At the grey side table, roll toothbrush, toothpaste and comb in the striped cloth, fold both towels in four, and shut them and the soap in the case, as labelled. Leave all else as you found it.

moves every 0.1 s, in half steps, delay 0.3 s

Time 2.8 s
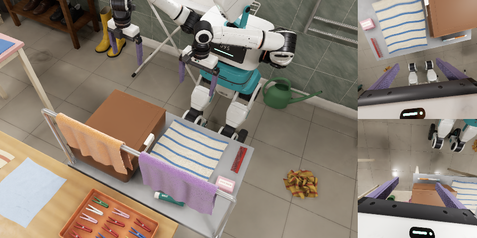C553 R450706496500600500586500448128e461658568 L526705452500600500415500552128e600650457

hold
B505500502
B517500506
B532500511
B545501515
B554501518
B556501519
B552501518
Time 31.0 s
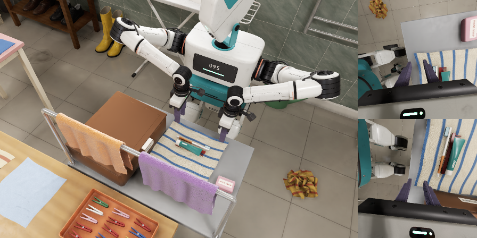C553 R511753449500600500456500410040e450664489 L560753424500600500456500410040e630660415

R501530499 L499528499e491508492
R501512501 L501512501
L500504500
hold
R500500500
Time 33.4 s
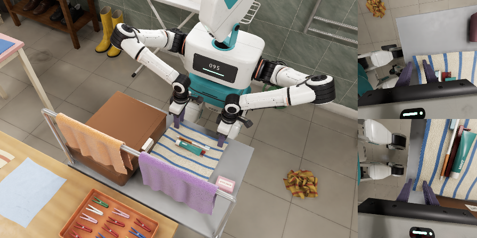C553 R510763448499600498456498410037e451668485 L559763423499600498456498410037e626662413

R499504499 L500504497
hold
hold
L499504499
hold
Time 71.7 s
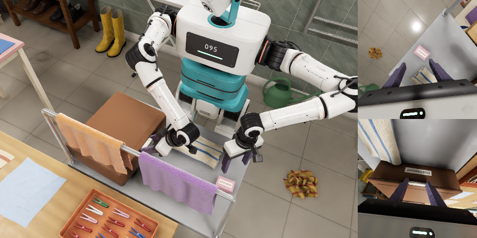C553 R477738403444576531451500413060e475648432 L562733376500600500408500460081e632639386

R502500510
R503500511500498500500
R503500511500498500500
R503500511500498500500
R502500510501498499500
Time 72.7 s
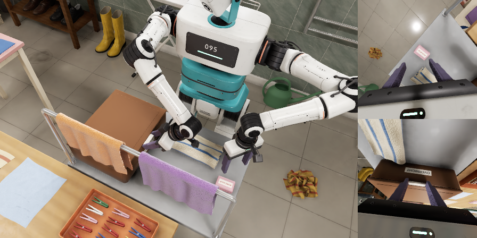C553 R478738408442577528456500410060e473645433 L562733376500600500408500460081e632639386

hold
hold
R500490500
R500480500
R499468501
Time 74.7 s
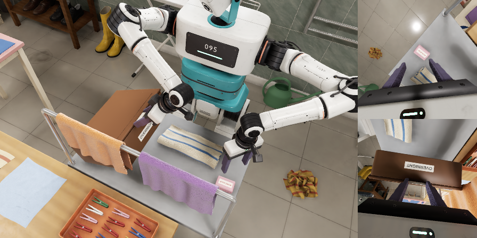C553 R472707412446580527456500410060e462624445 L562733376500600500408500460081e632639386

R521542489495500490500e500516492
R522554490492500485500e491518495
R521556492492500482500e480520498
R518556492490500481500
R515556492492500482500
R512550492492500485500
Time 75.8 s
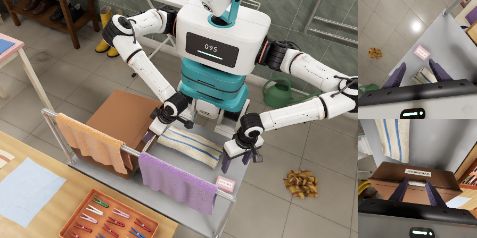C553 R479730408464592518456500410060e455635443 L562733376500600500408500460081e632639386

R500516500
R500514500
R500512500
R501508499
hold
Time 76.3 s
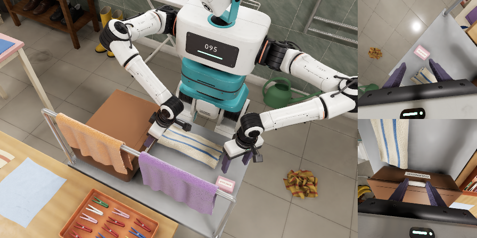C553 R480737408469594515456500410060e453638443 L562733376500600500408500460081e632639386

hold
L483506501509490508493e501520496
L465510503516480515485e507536493
L459510504519478517500
L461510505521478519478
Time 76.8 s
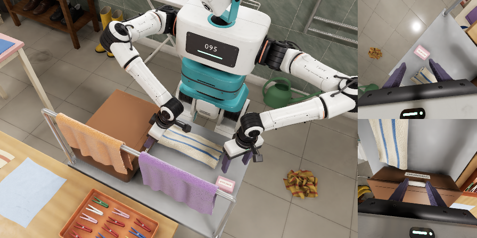C553 R480738408469594515456500410060e453639443 L561733376499600500409499459081e632640386

L459510504521478519500
L460508502519478517493
L459508504518478519500
L459508504520476520493
L459508501521476519500
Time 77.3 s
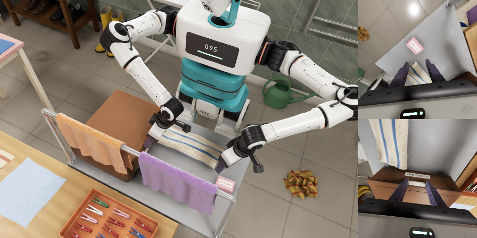C553 R480738408469594515456500410060e453639443 L550735377481597517420495440052e632648384

L459508501519478517493
L458508502518478519500
L460508502520478520493
L459506501521478519500
L456506501519478517492
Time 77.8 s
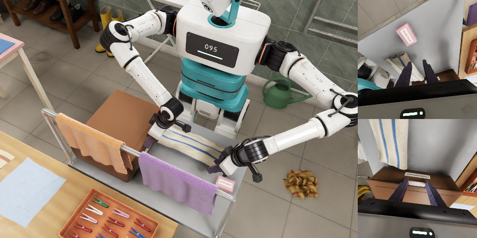C553 R480738408469594515456500410060e453639443 L539738378461588528436496424038e633655383

L444510514518488522500
L434516529517498526493e478544491
L428518535517502529500e468554490
L428516535517504529493
L428516535516504527500
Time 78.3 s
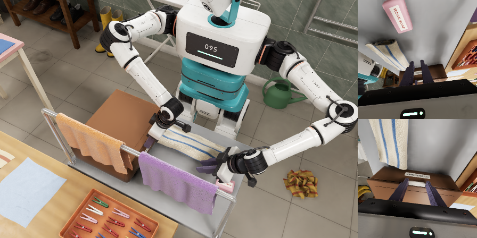C553 R480738408469594515456500410060e453639443 L526740381441572536449501414016e630665382

L428516535516502527493
L428516535517502529500
L430514534516502527500
L434512535511500521500
L438510533506500514500
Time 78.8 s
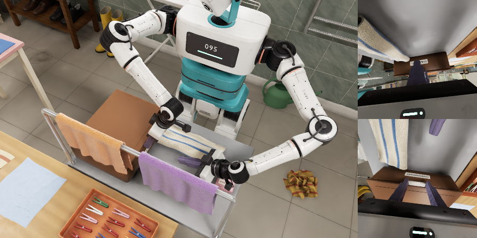C553 R480738408469594515456500410060e453639443 L506744390426548548446501416000e620684382

L439508532505500510500e453528504
L438508533506500508500
L438508533506498508500
L444506530506498508500
L466504517
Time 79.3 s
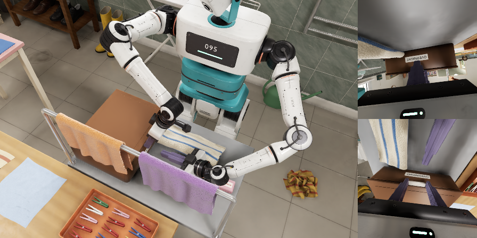C553 R480738408469594515456500410060e453639443 L489747400421531552445500417000e606696385

hold
hold
hold
R501504499500500500490 L500500500
hold
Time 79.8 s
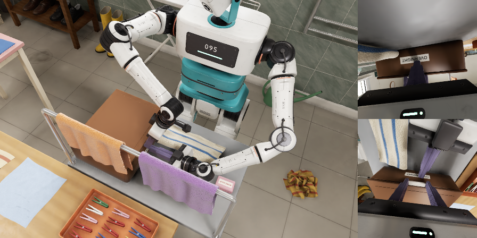C553 R480738408469594515456500410060e453639443 L479748405419526553445500416000e600701387

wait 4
L496502504
L493504507499498501500
L492506512
L493506510500498500500
L496504507
hold
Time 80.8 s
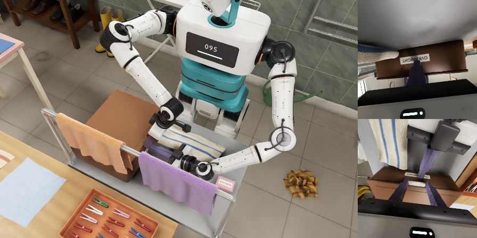C553 R480738408469594515456500410060e453639443 L478749406419526552446499416000e600702387

hold
L499500499
L496500502
L495502503
L492502503
L490502505
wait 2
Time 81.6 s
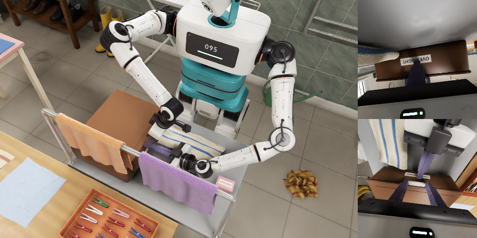C553 R480738408469594515456500410060e453639443 L477750407418526551447500415000e600702387

L492504506
hold
hold
L492504506
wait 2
R504502498
R504498498
R504496498
R506494500
R506492500 L492504506
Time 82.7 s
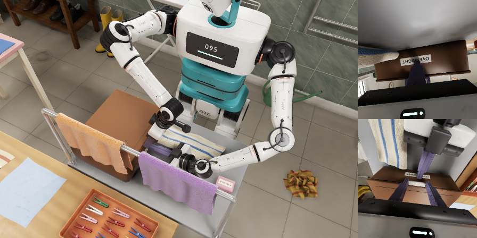C553 R479738408468594515456500410060e453639443 L477750408418525551447499415000e599703388

R507490498
R508486497
R508484497 L495504506
R508482497 L492506506
R510482495
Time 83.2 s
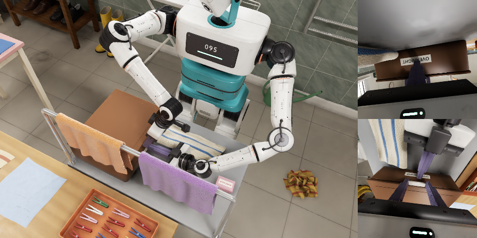C553 R479738408468594515456500410060e453639444 L476749408418525552447500415000e599703388

R510482495
R511486497
R511494497
R511494497 L493506507
R511494497
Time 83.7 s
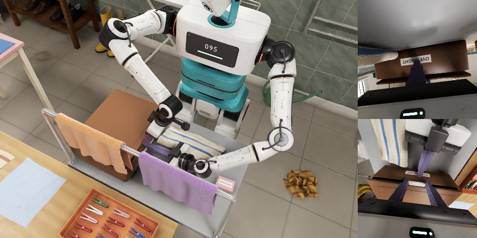C553 R479735408468593516455500410060e452637444 L476750408418525551447499415000e599703388

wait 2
L500504503
L508502497
R510496495 L514500491500500497500
L519498488
L534494480498500496500
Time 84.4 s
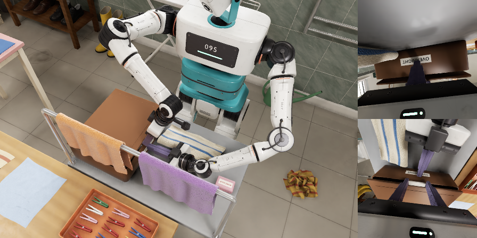C553 R479734408468594515456500410060e452637444 L477750408418526551447500415000e600703388

L551492470497500492500
L558490466495502490500
L555490466495502490500
L555490469495500490500
L554492470494500492500
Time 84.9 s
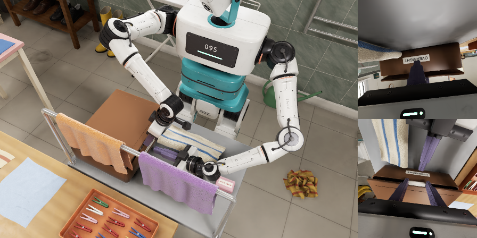C553 R480734408469594515456500410060e453637444 L487748401420531551447501415000e608697385

L533494481e524474494
L511498494e504486496
Le497496497
hold
R500496500499500499504
